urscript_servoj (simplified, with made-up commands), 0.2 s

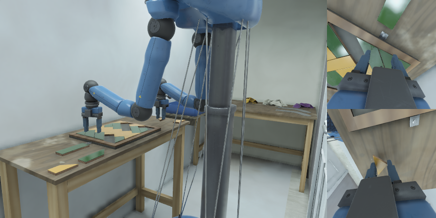R joints 5 -10 124 0 -114 -95, 360 -244 48, 0 -1 -100, 100 -2 0, 33. L joints 3 9 103 0 -112 106, 483 235 49, 0 0 -100, 95 33 0, 62. Torso joints 746. Base. Camera -450 1064 388, 51 -84 -18, -85 -52 2
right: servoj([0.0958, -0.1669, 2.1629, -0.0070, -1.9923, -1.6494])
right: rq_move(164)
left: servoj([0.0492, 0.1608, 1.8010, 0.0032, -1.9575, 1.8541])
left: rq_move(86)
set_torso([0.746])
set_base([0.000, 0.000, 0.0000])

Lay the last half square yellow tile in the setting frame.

right: servoj([-0.1027, -0.1873, 2.1785, 0.0022, -1.9891, -1.4536])
right: rq_move(190)
left: servoj([0.1954, 0.1515, 1.8096, -0.0043, -1.9569, 1.5824])
set_base([0.000, 0.000, -0.0001])
